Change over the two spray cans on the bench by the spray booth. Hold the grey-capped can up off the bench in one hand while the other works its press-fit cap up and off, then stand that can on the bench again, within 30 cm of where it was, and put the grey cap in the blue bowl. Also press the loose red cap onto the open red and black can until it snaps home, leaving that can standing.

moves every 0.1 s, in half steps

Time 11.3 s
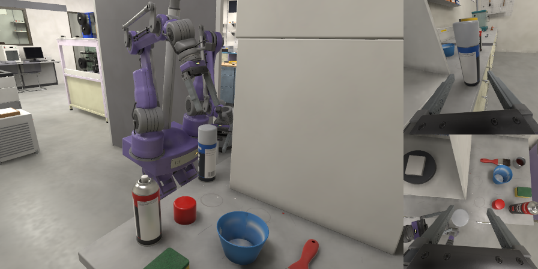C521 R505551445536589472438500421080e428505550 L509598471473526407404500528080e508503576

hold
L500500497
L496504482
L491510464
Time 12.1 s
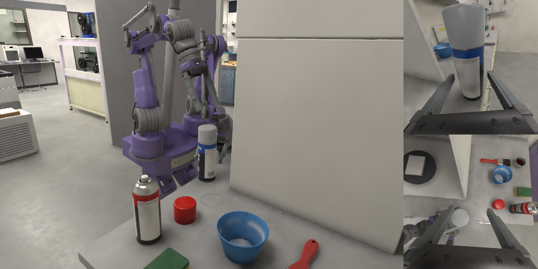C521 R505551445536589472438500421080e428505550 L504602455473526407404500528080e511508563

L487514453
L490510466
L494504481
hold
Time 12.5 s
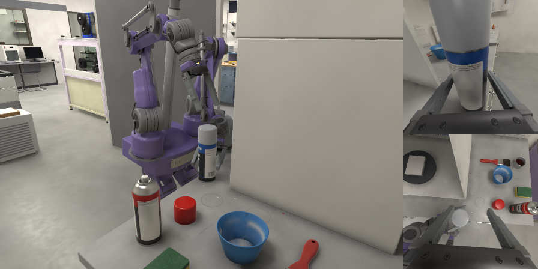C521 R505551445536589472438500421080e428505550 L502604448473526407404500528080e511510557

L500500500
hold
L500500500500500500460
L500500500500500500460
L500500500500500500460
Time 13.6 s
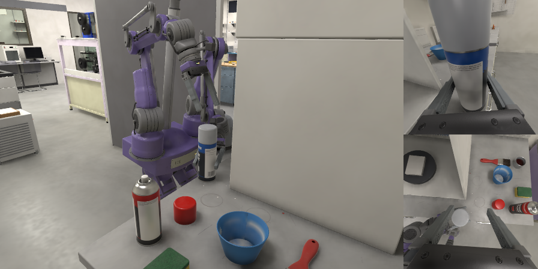C521 R505551445536589472438500421080e428505550 L502603448473526407404500528066e511509559

L499454474
R499502502 L500452458
R500516500 L501464457
R500528500 L500480466
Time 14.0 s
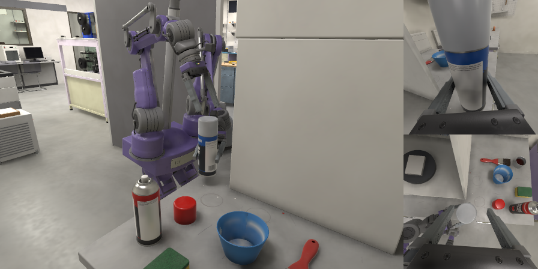C521 R505551445536589472438500421080e428505550 L502594442473527408404500529066e508507564

R500538500 L500492483
R500542500 L501496496
R502536501
R502526501500502500500
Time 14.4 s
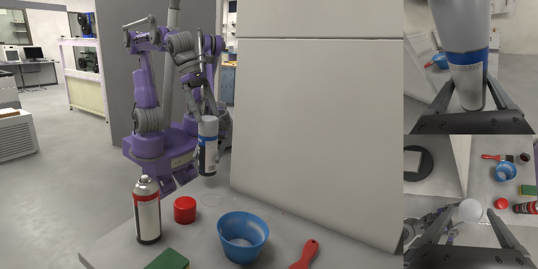C521 R505561445536589472438500421080e427505551 L502593438473526407404500528066e508507563

R500514500
hold
hold
R499500502500500500460
R500500500500500500460
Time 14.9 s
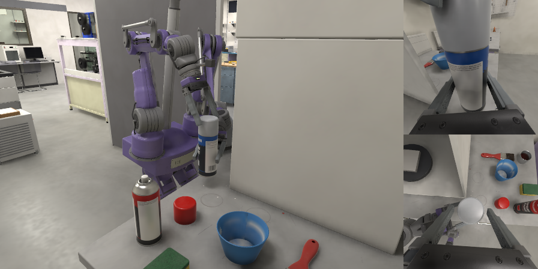C521 R505562445536589471438500422080e427505551 L502593438473526407404500528066e508507563

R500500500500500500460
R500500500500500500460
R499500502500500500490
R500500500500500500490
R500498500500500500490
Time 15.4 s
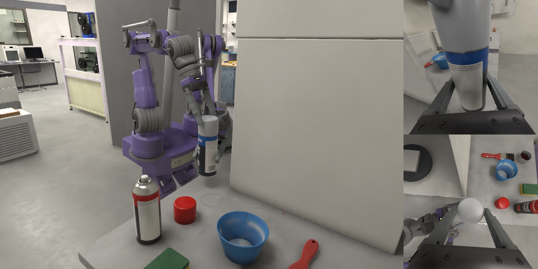C521 R505562445536589471438500422065e427505551 L502593438473526407404500528066e508507563

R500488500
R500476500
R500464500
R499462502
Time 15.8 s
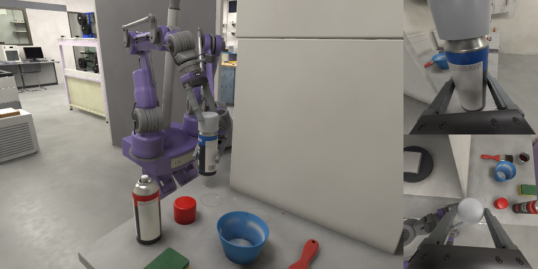C521 R505558445536589471438500422065e427505551 L502593438473526407404500528066e508507563

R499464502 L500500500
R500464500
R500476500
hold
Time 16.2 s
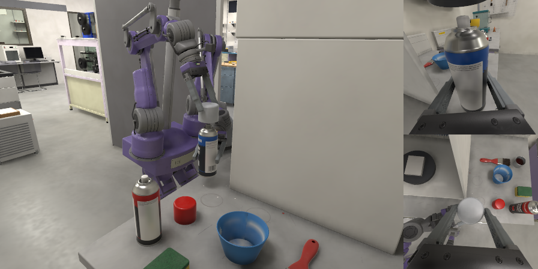C521 R505552445536589471438500422066e428505550 L502593438473526407404500528066e508507563

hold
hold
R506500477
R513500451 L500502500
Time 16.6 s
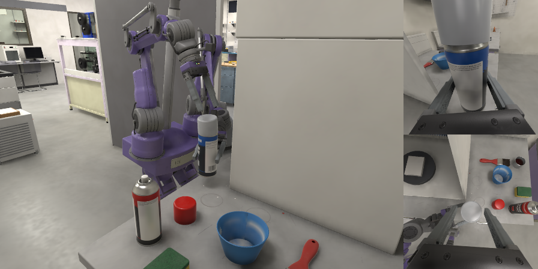C521 R505551443536589471438500422066e429505549 L502593438473526407404500528066e508507563

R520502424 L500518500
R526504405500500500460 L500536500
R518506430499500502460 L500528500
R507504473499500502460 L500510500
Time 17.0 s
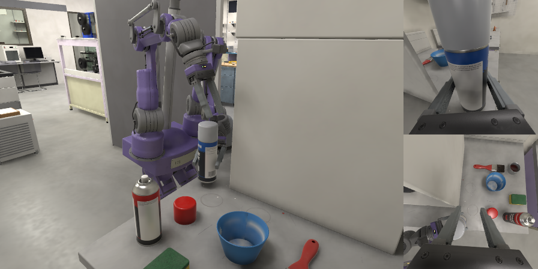C521 R510552426536589472438500422039e438501536 L502598438473526407404500528066e510510558

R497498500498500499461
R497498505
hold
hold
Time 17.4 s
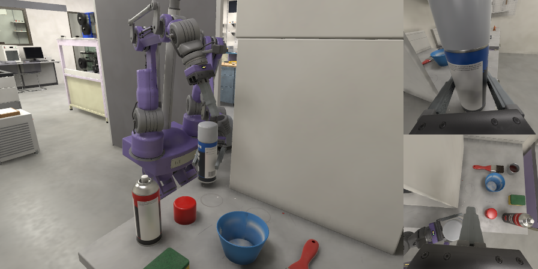C521 R510552426536589471438500422000e439501536 L502598438473526407404500528066e510510558

R497500515500500500540 L500494500
R491500533500500500540 L499490502
R487498545500500500540 L499484502
R487500552500500500540 L499482502
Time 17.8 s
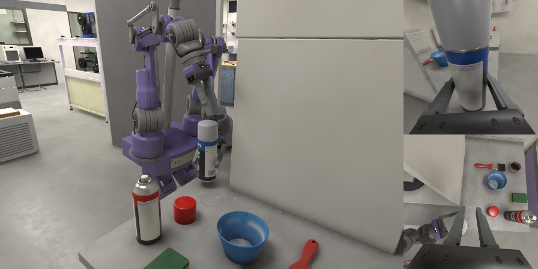C521 R508552432536589471438500422032e435502541 L502597438473526407404500528066e509509560

R489500553500498500540 L500482500
R488500551500498500534 L502484501
R488504541 L502486501
R493510530 L500490500
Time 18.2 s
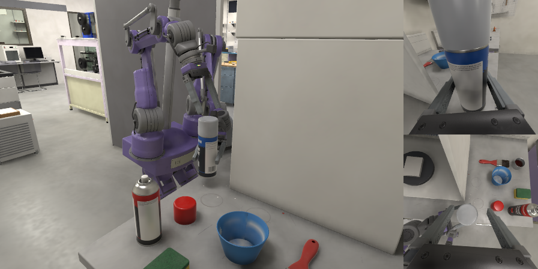C521 R506552443537588471438500421080e429504549 L502593438473526407404500528066e509507563

R497520518
R499528509 L500498500
R498532503
R499532502
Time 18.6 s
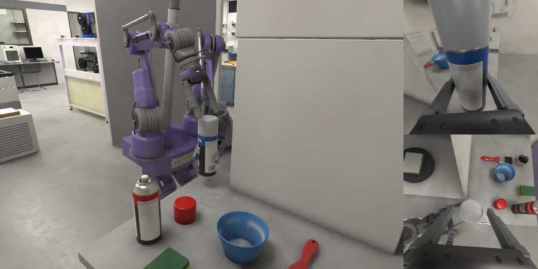C521 R505557445537589471438500421080e427505551 L502593438473526407404500528066e508507563

R500526500
R500520500
R500512500
hold
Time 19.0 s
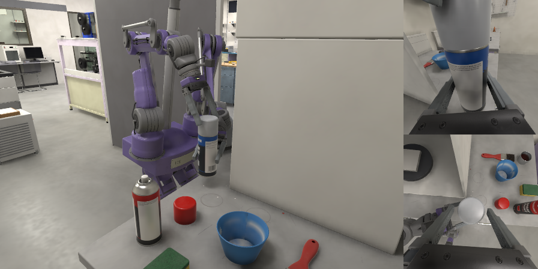C521 R505563445537589471438500421080e427506551 L502593438473526407404500528066e508507563

hold
R500498500500500500476
hold
R500500500
hold
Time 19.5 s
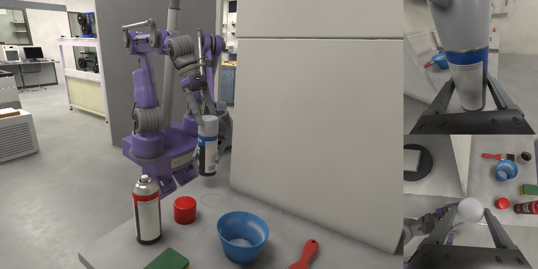C521 R505562445537589471438500421065e427506551 L502593438473526407404500528066e508507563

R500498500
R500488500
R500476500
R500470500
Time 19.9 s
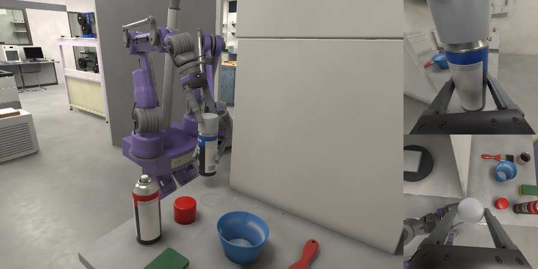C521 R505561445537589471438500421065e427505551 L502593438473526407404500528066e508507563

R500468500
R500464500
R500464500
R499476502
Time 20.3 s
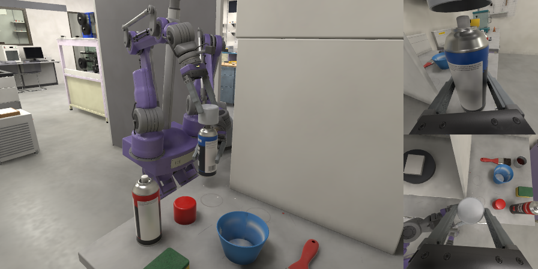C521 R505552445537589471438500421065e427505550 L502593438473526407404500528066e508507563

hold
hold
hold
R507500476
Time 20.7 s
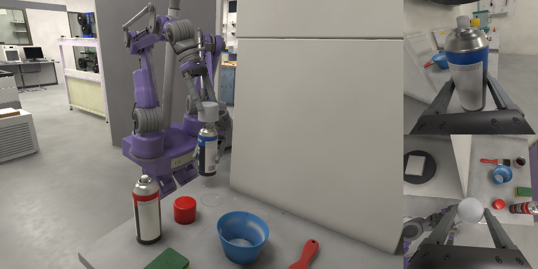C521 R505551445537589471438500421065e427505551 L502593438473526407404500528066e508507563

R515500449500502500500 L500502500
R520502424 L500518500
R525504407 L500534500
R526510398 L501540498
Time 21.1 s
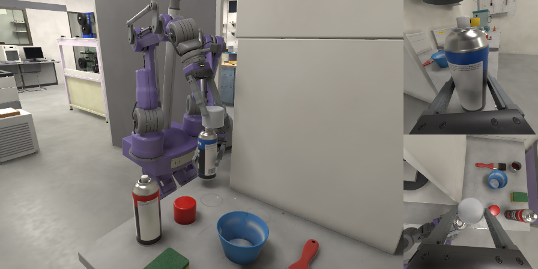C521 R509552430536589471438500422065e437501539 L502597438473526407404500528066e509509559

R526518398500502500500 L500540500
R525526400 L500532500
R524532401 L500520500
R524538404 L500510500
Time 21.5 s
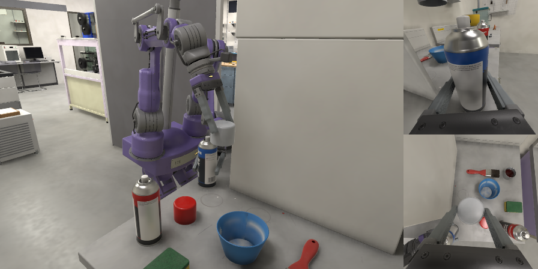C521 R514556410536589472437501422065e447501519 L502603438473526407404500528066e511513553

R525544407499502502500
R524550409
R524554409498502499500
R522556410
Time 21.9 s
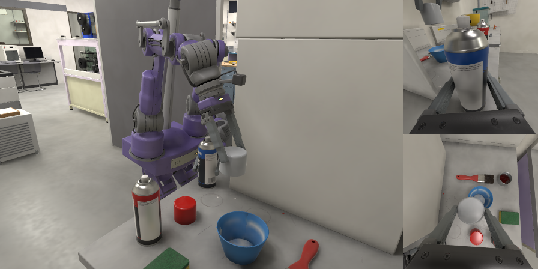C521 R520568387535589471436500423065e456505500 L502604438473526407404500528066e511513553

R521558416500502500500
R517568431
R513576448
R507568470
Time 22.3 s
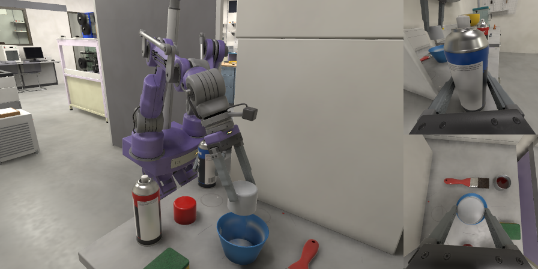C521 R523581373535589471436500423065e461512485 L502604438473526407404500528066e511513553

R504550488
R501526498
hold
hold
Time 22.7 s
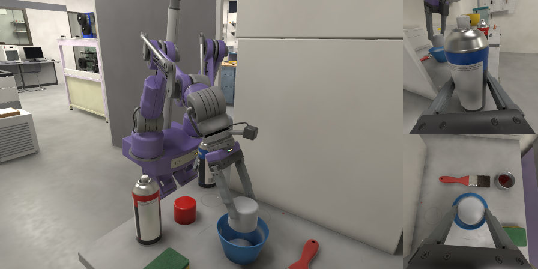C521 R524590370535589471436500423065e462514483 L502604438473526407404500528066e511513553

hold
L500498500
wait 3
R500518500 L500500500500500500515
R500538500 L500500503
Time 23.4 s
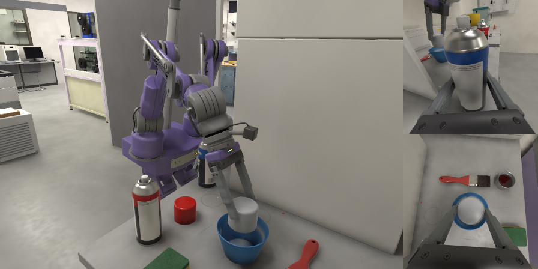C521 R524591370535589471436500423065e463514483 L502604438473526407404500528066e511513553

R501554498500502500500 L506496522
R501562498 L512490545
R502556501 L520480568
R500544503 L524472584
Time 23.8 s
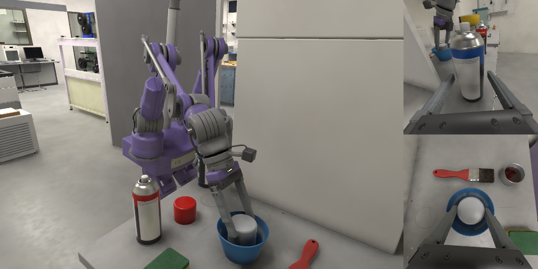C521 R524602370535589470435500424065e464516480 L504602445473526407404500528080e511509559

R499534502 L525466589
R500526500 L523466581
R498516499 L519470563
L511478543
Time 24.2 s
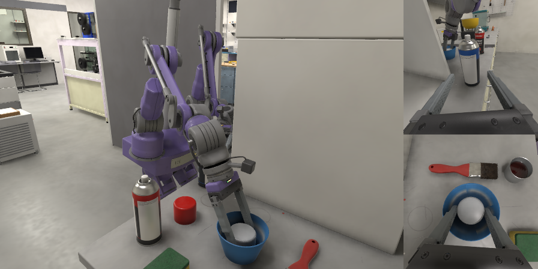C521 R524609370535589470435500424065e465518478 L510595464472526408404500528080e507503577

L505488521
hold
L501500498
hold
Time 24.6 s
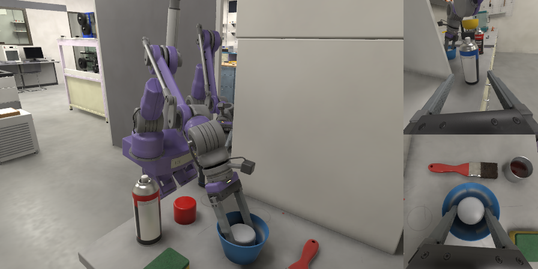C521 R524609370535589470435500424065e465518478 L510593467473526407404500528080e506502580

R500500500500500500510
R500500500500500500503
R500496500
R500480500
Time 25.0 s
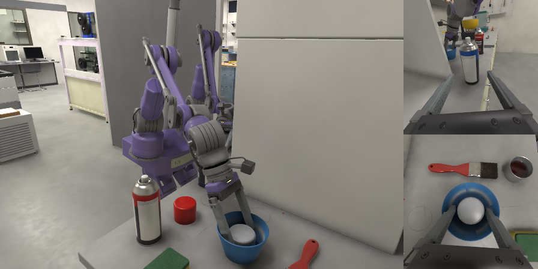C521 R524609370535589470435500424070e465518478 L510593467473526407404500528080e506502580

R500462500
R499446502498500499500
R494438505498502499500
R471452526498504499500
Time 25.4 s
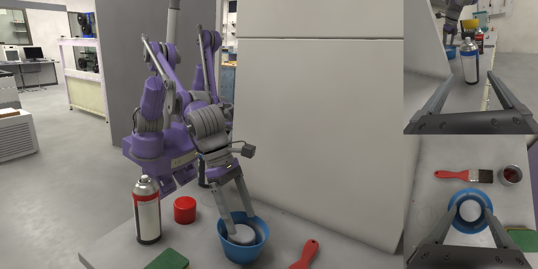C521 R524598371535589470435500424068e463515482 L510593467473526407404500528080e506502580

R446476548
R430496560500502497500
R426510562500504497500
R426516562498504499500
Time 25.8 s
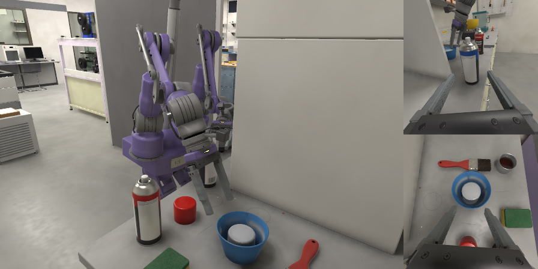C521 R512596381536588468433500426068e456507495 L510593467473526407404500528080e506502580

R426516562498504499500
R427514561
R432512557500502500500
R449510544500502500500
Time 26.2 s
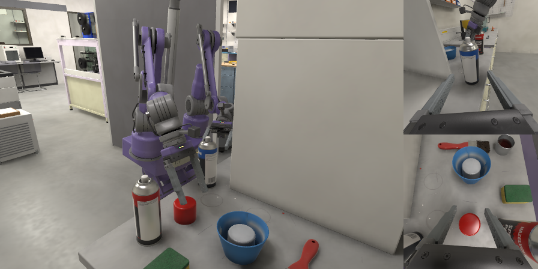C521 R494599396536587466431500428068e451502508 L510593467472526407404500528080e506502580

R466508530500502500500
R482504514
hold
hold
